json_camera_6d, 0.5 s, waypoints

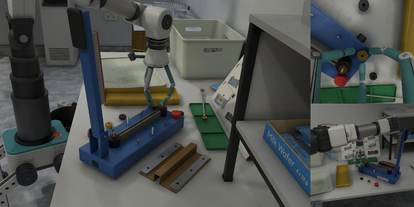R -3 -1 1125, -4 89 45, 48 -38 79, 35, tips 0 -25 199, 21 12 200, -21 12 199. Base. Camera 1282, 4 -89 -45
{"arm": {"position": [-0.003, -0.001, 1.125], "rotation": [-0.877, -0.249, 0.410, 0.478, -0.377, 0.793], "gripper": 0.035, "thumb": [0.000, -0.025, 0.199], "index": [0.021, 0.012, 0.200], "middle": [-0.021, 0.012, 0.199]}, "base": [0.000, 0.000, 0.000]}

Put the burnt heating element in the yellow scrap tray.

{"arm": {"position": [-0.007, -0.049, 1.088], "rotation": [-0.877, -0.249, 0.410, 0.478, -0.377, 0.794], "gripper": 0.036, "thumb": [0.000, -0.025, 0.199], "index": [0.021, 0.012, 0.200], "middle": [-0.021, 0.012, 0.199]}, "base": [0.000, 0.000, 0.000]}
